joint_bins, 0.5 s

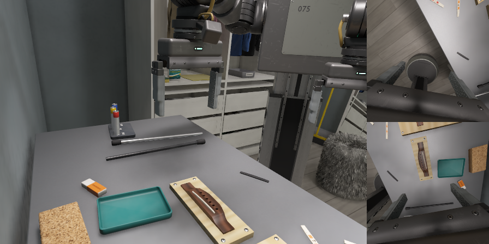R joints 116 28 -126 82 -70 25 94, 600 -306 197, 0 0 -100, 74 -67 0, 110. L joints 117 -2 -119 104 -55 19 -164, 457 10 162, 0 0 -100, 0 -100 0, 110. Torso joints 716. Camera 1029 -196 321, -91 -25 -34, -28 96 4

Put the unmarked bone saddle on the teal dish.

88 100 127 81 145 122 120 123 128 128 128 128 128 128 128 255 127
